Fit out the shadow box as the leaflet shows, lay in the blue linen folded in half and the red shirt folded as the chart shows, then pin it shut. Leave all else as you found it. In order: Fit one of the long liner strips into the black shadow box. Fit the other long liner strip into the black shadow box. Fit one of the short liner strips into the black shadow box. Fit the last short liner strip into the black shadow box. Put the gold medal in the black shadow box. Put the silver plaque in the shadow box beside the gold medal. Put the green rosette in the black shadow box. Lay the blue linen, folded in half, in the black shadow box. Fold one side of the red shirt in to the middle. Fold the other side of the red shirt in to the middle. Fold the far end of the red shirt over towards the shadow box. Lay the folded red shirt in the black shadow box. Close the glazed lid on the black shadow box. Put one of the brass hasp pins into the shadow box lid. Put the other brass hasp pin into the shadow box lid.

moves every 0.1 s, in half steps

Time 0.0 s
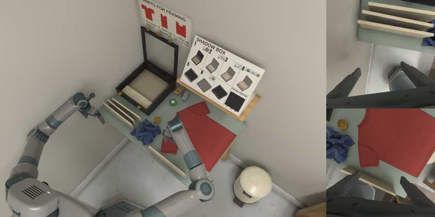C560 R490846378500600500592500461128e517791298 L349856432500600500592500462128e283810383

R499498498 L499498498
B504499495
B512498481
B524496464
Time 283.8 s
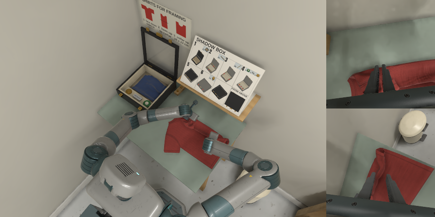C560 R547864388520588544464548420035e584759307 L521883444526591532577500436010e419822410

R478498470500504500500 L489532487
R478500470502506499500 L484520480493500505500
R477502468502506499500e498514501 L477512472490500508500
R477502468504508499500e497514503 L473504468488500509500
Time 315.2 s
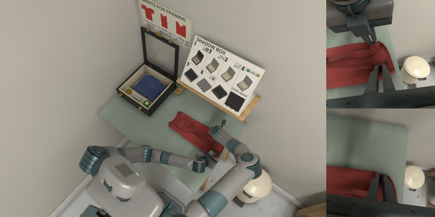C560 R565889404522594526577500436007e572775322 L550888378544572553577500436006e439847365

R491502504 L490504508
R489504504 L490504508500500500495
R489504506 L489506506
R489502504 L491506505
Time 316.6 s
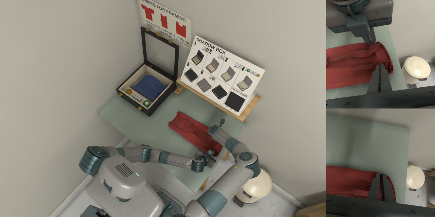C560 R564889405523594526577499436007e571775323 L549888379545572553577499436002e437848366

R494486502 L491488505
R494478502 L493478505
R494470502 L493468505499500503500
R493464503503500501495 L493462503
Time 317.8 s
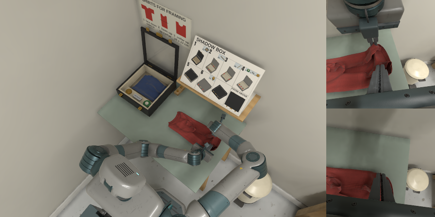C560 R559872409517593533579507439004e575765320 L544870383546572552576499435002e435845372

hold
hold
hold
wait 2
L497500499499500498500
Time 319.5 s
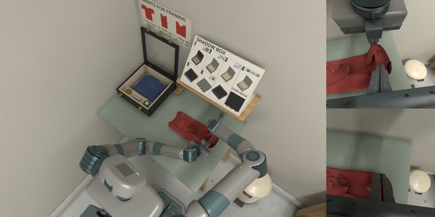C560 R556868412517592535579509439004e575763320 L540866386549571550574496433002e430845377

R471468520504498500500 L468462523497508493500
R467468521504498500500 L466462524497508493500
R466468524504498500500 L463464527497508493500e453488539
R462470525504498500500 L458466531497508493500e447486541
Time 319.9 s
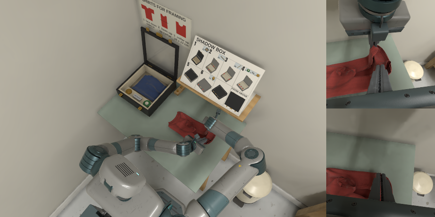C560 R551863415516591538579511440004e573761323 L534859390555570546570491429002e423845383

R459474528504498500500 L453468535496506495500e444486543
R454478532 L450474536496506495500e438488541
R453480533503500501500 L448478539496506495500
R451482536503500501500 L445482540495508493500
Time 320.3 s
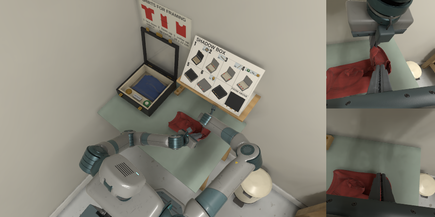C560 R544859421516591539580512441004e569759328 L526855397559569542567487427002e412842390

R449486534504498500500 L443484541495508493500
R447492535 L443490541496508495500
R449500534503498501500 L445498540496506495500
R450508536503498503500 L447510540495506498500
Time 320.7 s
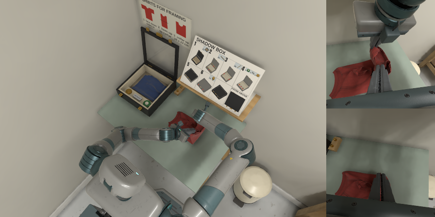C560 R535858428515590541580513442004e563760333 L516853405563568538563483425002e398840395

R451514536 L448518539495506498500e419478522
R453516535 L450522538497504497500e420476520
R453518533 L450526536497504497500e422476515
R454522532503500501500 L451528536497504497500
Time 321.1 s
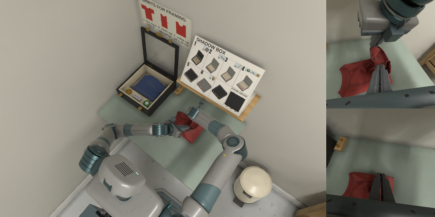C560 R527861434514590542580514442004e556764339 L507857412565568534561480423002e383836399

R458524529 L454528532495504498500
R461526528 L460532530495504498500
R466528524503498501500 L463534527
R471530520 L468536523
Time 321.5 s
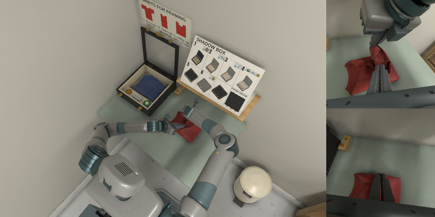C560 R520866440514590542580515442004e549769344 L500863418567568531559477423002e372833399

R474532516 L471536520500502500500
R476532516 L473536519497502499500
R476530516501500502500 L474536516497502499500
R478530515 L475536518
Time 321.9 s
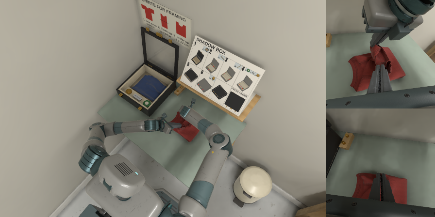C560 R515872443513590543580516443004e543774347 L495870422567568529558476422002e365831398

R478528515 L478532515500502500500
R481526512 L478532515498502501500
R481526512 L479530512
R483522511 L479528512
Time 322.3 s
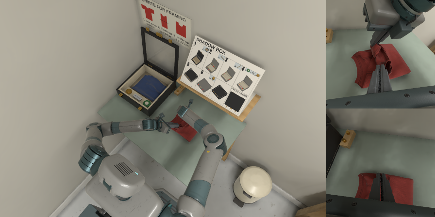C560 R512877446513590543580516443004e537779349 L491876425567569528558475422002e361830398

R484522508 L483524511499502498500
R489512504 L488516507
hold
hold
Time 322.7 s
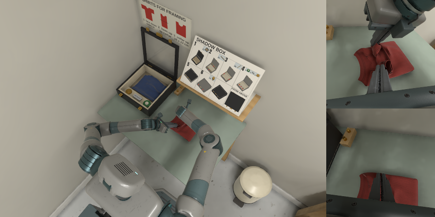C560 R510880448513590543580516443004e534782350 L489879427568568527557474422002e359829397

hold
R499498498
R499498498
L501496497
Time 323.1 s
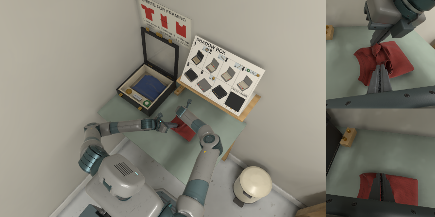C560 R510880448513590543580516443004e533782350 L489879427568568527557475422002e359829397

L503496497
hold
hold
hold
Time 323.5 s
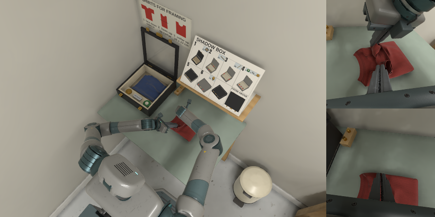C560 R510880448513590543580516443004e533782350 L489879427568568527557475422002e359830397

hold
R502486495500500500513 L499486498500500500514
R507474491 L497474497
R511460489 L497458497
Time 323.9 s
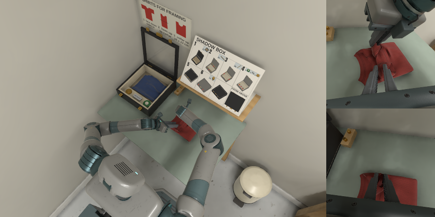C560 R510878448513590543580516442017e534781349 L489877427568568527557474422016e359829398

R514454486500498500495 L502452493501500502497
R520462480 L515460484504496505500
R527476470501500502497 L532472471507490508496
R538490464e544482481 L546488457511486511500e578548485
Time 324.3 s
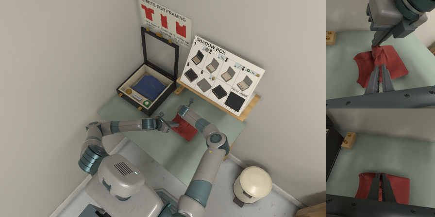C560 R514872444512589543580516443008e541775347 L492871424565569531560478423008e362830399

R543498460500500500497 L552498452511484513500
R543504460 L552504452511484513500
R535510463500500500504 L546510459511484513500
R524524474 L531526469
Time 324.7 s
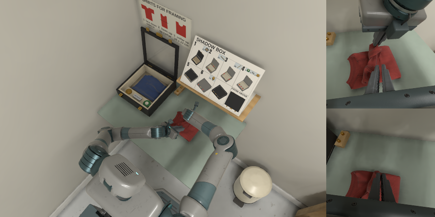C560 R521873438512589543580516443005e548773343 L500872416556572541568488428008e378839394

R513536482 L516540481504494505503
R502544493 L503548492501498502503
R494540500 L494546502500500500496
R486532508 L486534509
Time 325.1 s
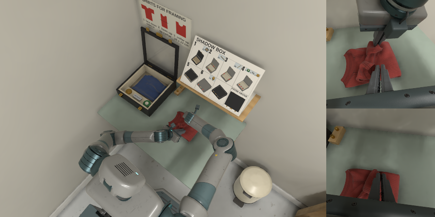C560 R521881437512590543580516443005e548778342 L501880416555572543569489429004e381843390

R477520513 L478524515
R473508519 L473510519
R467504521 L468504523
R464500524 L467500525e470480516
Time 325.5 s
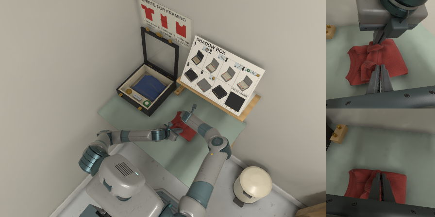C560 R516883441512590543580516443005e543781345 L496883419555572543569489429004e376842390

R466500524 L465502526e468478517
R466500524 L467502525e469478514
R466502524 L467502525e468480512
R466500524503498501500 L466500524e470482511
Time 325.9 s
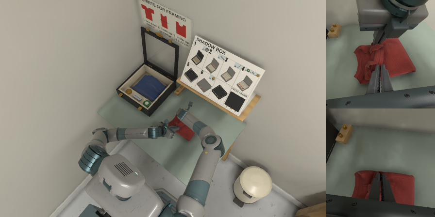C560 R510884446512590543580516443005e536783348 L491883424555572542569489429004e370838392

R464500524 L464500524e470482511
R466500524503498503500 L467498525e470480511
R464500524503498503500 L467498525e472478511
R466500524503498503500 L467500525e472478511
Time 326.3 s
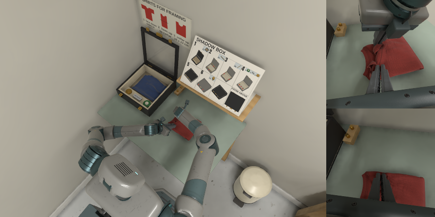C560 R504884451510589544581518444005e529785351 L485883429555572542569489429004e364835394

R464500524503498503500 L467500525e472478511
R466500524503498503500 L467500525e472478511
R466498524504498505500 L467500525
R469492520504498505500 L470494522
